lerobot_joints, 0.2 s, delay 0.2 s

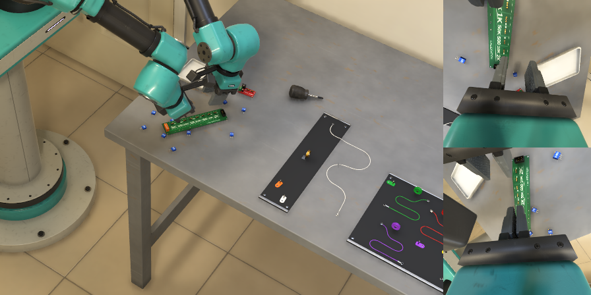R joints -14 53 83 21 37 -59, 698 -8 78, 9 56 -83, 84 -49 -23, 4. L joints -13 60 70 -9 66 -105, 717 92 55, -23 -14 -96, -81 58 11, 34. Camera 1380 -1098 1416, -30 58 -75, 84 53 7
{"right_j1.pos": -14.2, "right_j2.pos": 53.1, "right_j3.pos": 83.5, "right_j4.pos": 20.7, "right_j5.pos": 36.6, "right_j6.pos": -58.8, "right_grip.pos": 4, "left_j1.pos": -12.7, "left_j2.pos": 60.5, "left_j3.pos": 69.9, "left_j4.pos": -9.2, "left_j5.pos": 65.5, "left_j6.pos": -104.8, "left_grip.pos": 37}

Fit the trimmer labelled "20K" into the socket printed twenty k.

{"right_j1.pos": -17.1, "right_j2.pos": 52.5, "right_j3.pos": 91.8, "right_j4.pos": 19.2, "right_j5.pos": 17.2, "right_j6.pos": -57.5, "right_grip.pos": 0, "left_j1.pos": -9.1, "left_j2.pos": 66.5, "left_j3.pos": 54.8, "left_j4.pos": 6.6, "left_j5.pos": 74.8, "left_j6.pos": -115.6, "left_grip.pos": 37}
